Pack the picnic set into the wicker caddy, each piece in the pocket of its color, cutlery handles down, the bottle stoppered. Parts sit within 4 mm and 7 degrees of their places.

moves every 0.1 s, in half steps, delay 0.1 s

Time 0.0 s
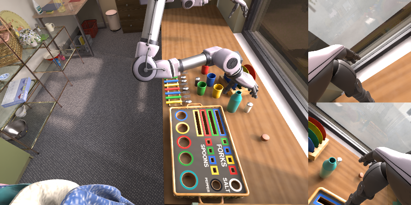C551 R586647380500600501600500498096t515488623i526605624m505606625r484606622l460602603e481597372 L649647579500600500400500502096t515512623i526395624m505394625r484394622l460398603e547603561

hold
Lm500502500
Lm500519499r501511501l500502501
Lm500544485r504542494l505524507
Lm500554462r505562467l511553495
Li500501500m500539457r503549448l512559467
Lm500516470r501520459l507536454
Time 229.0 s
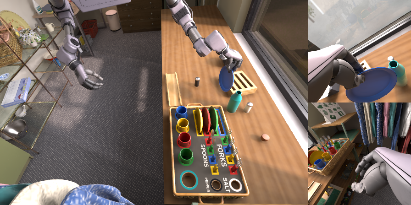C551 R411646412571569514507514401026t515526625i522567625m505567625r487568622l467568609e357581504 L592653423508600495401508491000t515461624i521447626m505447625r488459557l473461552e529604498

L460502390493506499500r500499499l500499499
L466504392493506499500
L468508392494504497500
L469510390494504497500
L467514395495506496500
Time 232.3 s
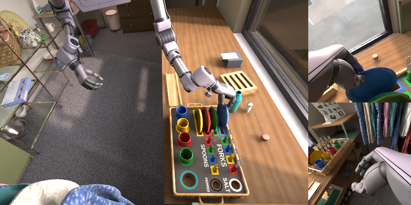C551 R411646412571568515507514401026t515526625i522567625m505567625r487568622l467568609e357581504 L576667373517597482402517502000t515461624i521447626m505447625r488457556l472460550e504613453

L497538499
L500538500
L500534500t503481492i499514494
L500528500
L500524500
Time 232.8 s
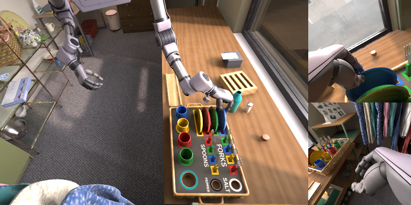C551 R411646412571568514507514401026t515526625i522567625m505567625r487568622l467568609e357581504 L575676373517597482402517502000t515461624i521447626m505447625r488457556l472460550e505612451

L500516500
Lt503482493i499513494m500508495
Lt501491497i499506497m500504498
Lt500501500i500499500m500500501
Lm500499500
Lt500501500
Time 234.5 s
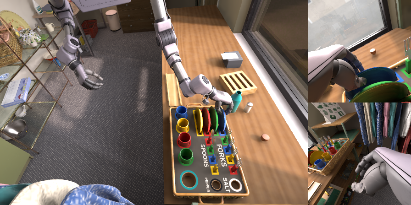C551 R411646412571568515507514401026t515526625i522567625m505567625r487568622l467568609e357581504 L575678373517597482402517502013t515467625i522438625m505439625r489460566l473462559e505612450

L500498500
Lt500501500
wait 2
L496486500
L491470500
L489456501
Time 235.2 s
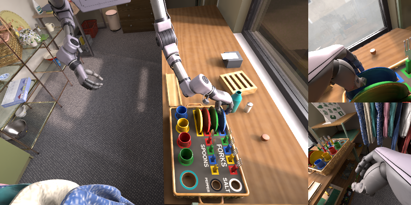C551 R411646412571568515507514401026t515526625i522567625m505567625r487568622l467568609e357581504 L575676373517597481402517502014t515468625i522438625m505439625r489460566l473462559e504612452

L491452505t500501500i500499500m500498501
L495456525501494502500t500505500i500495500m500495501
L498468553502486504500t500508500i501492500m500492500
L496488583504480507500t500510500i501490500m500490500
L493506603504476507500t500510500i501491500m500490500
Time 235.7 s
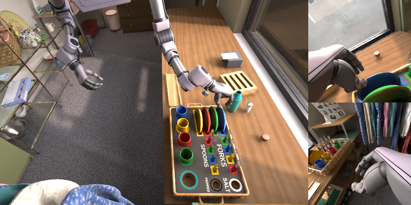C551 R411646412571568515507514401026t515526625i522567625m505567625r487568622l467568609e357581504 L573666380516597483401516496026t515474625i522432625m505433625r489460566l473462559e502615461

L489518608504476507500
L485524609505476509500
L483524606505478509500i500499500
L482526607505480506500
L480528608505480506500
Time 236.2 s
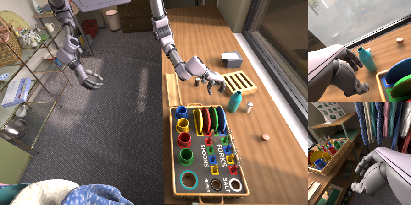C551 R411646412571568515507514401026t515526625i522567625m505567625r487568622l467568609e357581504 L569671408512599489403509476043t515482625i523425625m505424625r489460566l473462559e500616481

L482530607505480506500
L482530604506482508500
L481530602505482509500
L481528605505478509500
L481526605505478509500
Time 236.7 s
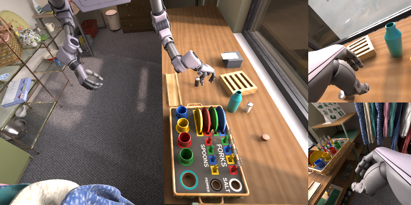C551 R411646412571568515507514401026t515526625i522567625m505567625r487568622l467568609e357581504 L565678433507600494408505462043t515482625i523424625m505424625r489460566l473462559e499614497

L481524601506478508500
L482522595506478508500
L486520573505482506500
L491516548503488505500
L495510521
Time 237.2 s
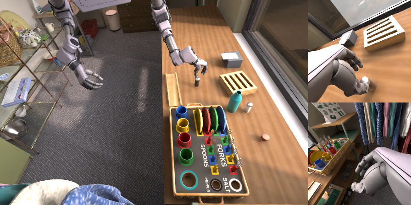C551 R411646412571568515507514401026t515526625i522567625m505567625r487568622l467568609e357581504 L560684458501600500417501445043t515482625i523424625m505424625r489460566l473462559e500608512

L499504507
hold
L500500500
L500502500
L499518498
L499536498
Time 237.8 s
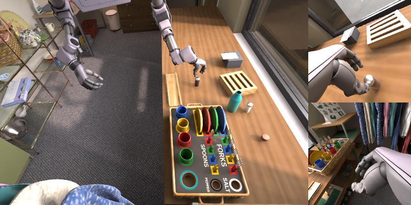C551 R411646412571568515507514401026t515526625i522567625m505567625r487568622l467568609e357581504 L559686461500600500418500443043t515482625i523424625m505424625r489460566l473462559e500608513

L497546499
L498544501
L500542500
L502534499
L500522500
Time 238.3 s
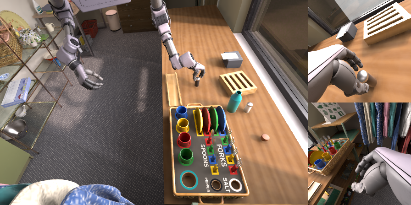C551 R411646412571568514507514401026t515526625i522567625m505567625r487568622l467568609e357581504 L559697461500600500418500443043t515482625i523424625m505424625r489460566l473462559e499610507

hold
hold
hold
Lt500495500i500503500m500504500
Lt500494500i500505500m500505500
Lt500494500i500505500m500505500
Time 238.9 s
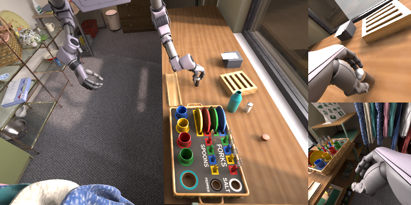C551 R411646412571568515507514401026t515526625i522567625m505567625r487568622l467568609e357581504 L559699461500600500418500443036t515479625i523427625m505427625r489460566l473462559e498611506

Lt500494500i500505500m500505500
Lt500495500i500505500m500505500
Lt500495500i500505500m500505500
Lt500498499i500501499m500501499
Lt501491497i500503499m500503498r500500499l500500499
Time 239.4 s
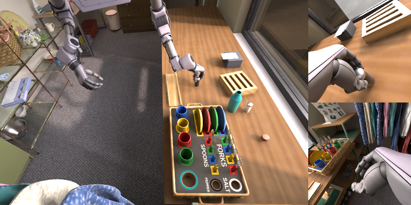C551 R411646412571568515507514401026t515526625i522567625m505567625r487568622l467568609e357581504 L559699461500600500418500443027t515475625i522432626m505432626r489460566l473462559e498611506

Lt501484495i500506498m500506497r500500497l500500497
Lt501482495i499508498m500509497
L500492500i499509498r500500497l500500498
L500476500r500500497l500500498
L500454500l500500498
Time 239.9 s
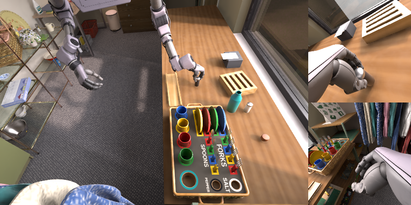C551 R411646412571568515507514401026t515526625i522567625m505567625r487568622l467568609e357581504 L559698461500600500418500443025t515472624i522432625m505432625r489460562l473462556e498610507

L500432500r500500497l500500498
L503412501
L505398502r500499497l500499498
L504392503
L501390502
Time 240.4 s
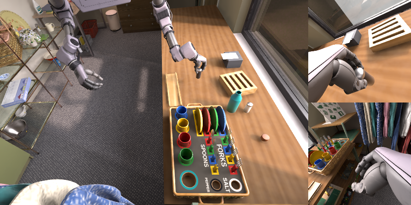C551 R411646412571568515507514401026t515526625i522567625m505567625r487568622l467568609e357581504 L559676461500600500418500443025t515472624i522433625m505432625r488459558l473461553e502606516

L500392500r500499499l500499498
L499394498
L499410498
L499436498r500499499l500499499
L499460498
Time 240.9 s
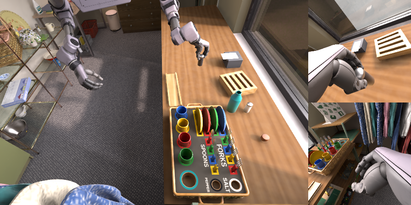C551 R411646412572568515507514401026t515526625i522567625m505567625r487568622l467568609e357581504 L559649461500600500418500443025t515472624i522433625m505432625r488458556l472460551e516595526

L499482498
hold
hold
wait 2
B500500499
B500504494
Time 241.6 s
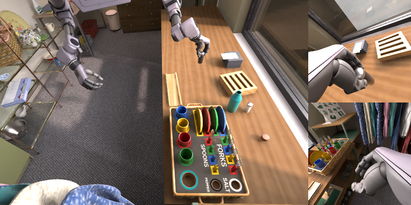C551 R411646412571568515507514401026t515526625i522567625m505567625r487568622l467568609e357581504 L559647461500600500418500443025t515472624i522433625m505432625r488457556l472459550e518594526

B501512485
B501521474
B502529462
B503537452
B505545443
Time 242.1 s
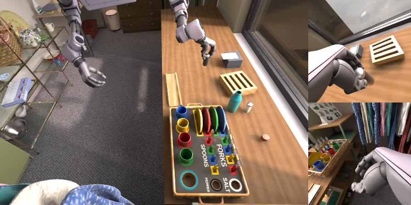C551 R415646417572568508498514401026t515526625i522567625m505567625r487568622l467568609e367581511 L567647453500600500413500450025t515472624i522433625m505432625r488457556l472459550e529594522

L503498501 B505550436
B506555428
B507559423
Lt503484496 B508561421
B508564417
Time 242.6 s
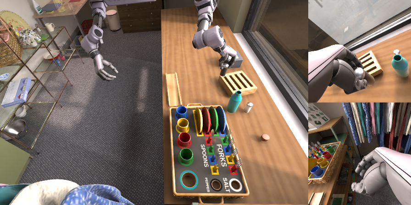C551 R433646428572568488471514405026t515526625i522567625m505567625r487568622l467568609e416581533 L589647420500600500403500476025t515472624i522433625m505432625r488457556l472459550e574594496

B508563418
B508563417
B508562419
B507559424
B506553432
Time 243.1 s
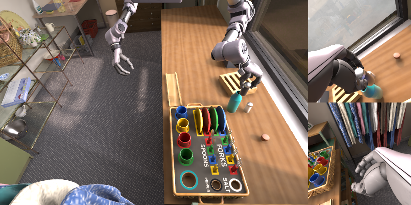C551 R454646434565568467445514418026t515526625i522567625m505567625r487568622l467568609e468581539 L601647381500600500400500505025t516473624i522433625m505433625r488457556l472459550e608594458

B505547439
B504542445
Lt500483496 B503535455
B502526466
B501517477
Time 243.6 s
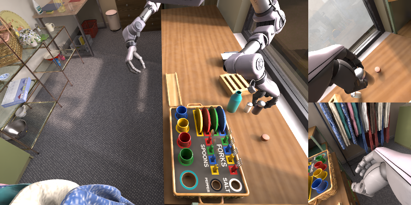C551 R468646434558568456430514430026t515526625i522567625m505567625r487568622l467568609e501581535 L603647355500600500403500524025t515473625i522433625m505433625r488457556l472459550e624594430

B500509488
hold
hold
hold
hold
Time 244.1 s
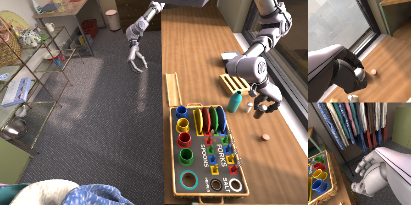C551 R469646434557568455429514431026t515526625i522567625m505567625r487568622l467568609e505581535 L602647353500600500403500526025t515473625i522433625m505433625r488457556l472459550e626594426

L499500496
L488498481500504500500
L474498461498508502500
L457496437498516502500
L446496420498522502500
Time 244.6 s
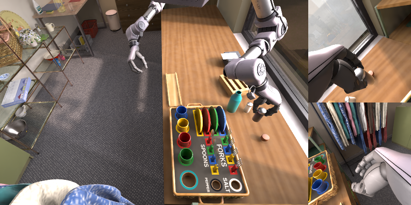C551 R470646434557568455429514431026t515526625i522567625m505567625r487568622l467568609e505581534 L598647346499600499405500531025t515473625i522433625m505433625r488457556l472459550e619600423

L439494406496528501500
L437494404496528501500
L437494406496526501500
L435494406496524501500
L433496405496522499500
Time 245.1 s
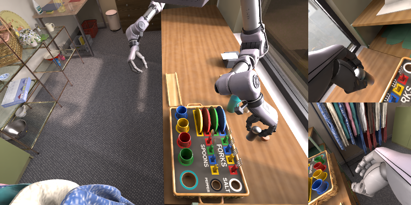C551 R469646434557569455429514431026t515526625i522567625m505567625r487568622l467568609e505581534 L582646321498600497415500552025t515473625i522433625m505433625r488457556l472459550e598611408

L430500409496522499500
L429508413498522502500t502483495
L427516416500522502500
L424530419500524500500
L426546428500528498500
